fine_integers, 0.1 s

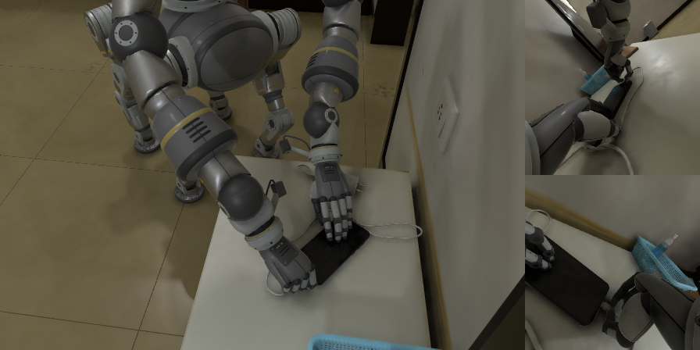R 812 -274 0, 0 12 -99, 99 17 2, 0, tips 13 29 91, 15 47 93, 5 38 52, -9 36 47, -18 35 42. L 733 -138 -4, 25 -14 -96, -83 48 -29, 35, tips 20 -53 92, 16 -98 100, 1 -102 101, -12 -97 100, -24 -87 86. Camera 1138 -594 704, -58 43 -70, 60 80 0
81154,-27406,50,-19770,-23450,-1409,28,1345,2939,9068,1530,4682,9280,522,3772,5245,-860,3570,4730,-1827,3475,4247,73265,-13756,-447,-14906,25723,-3748,3461,2017,-5282,9194,1601,-9782,10019,126,-10222,10056,-1184,-9664,9985,-2439,-8675,8619

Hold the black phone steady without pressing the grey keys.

80984,-26277,-549,-19706,-23378,-1400,0,1855,5307,7164,2134,2364,7370,520,3776,5240,-870,3582,4723,-1798,3477,4232,72597,-13361,-2942,-15121,26256,-2728,1989,1917,-5022,9327,1749,-8955,10463,339,-9012,10582,-1056,-9014,10209,-2365,-8785,8576
